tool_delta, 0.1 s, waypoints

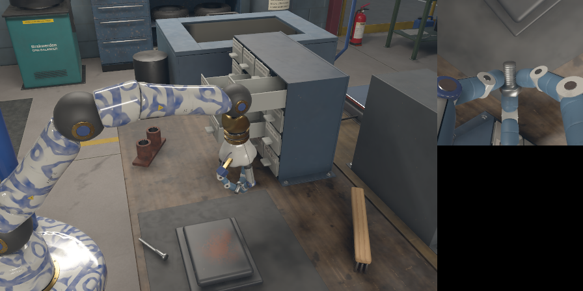R 55 619 794, 7 100 6, -57 -1 82, 12, tips 0 -14 145, 13 7 145, -12 6 145. Camera 729, 0 53 85, 100 0 0

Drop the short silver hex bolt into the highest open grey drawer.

R466525411497472513488t500507497i490497495m512494494
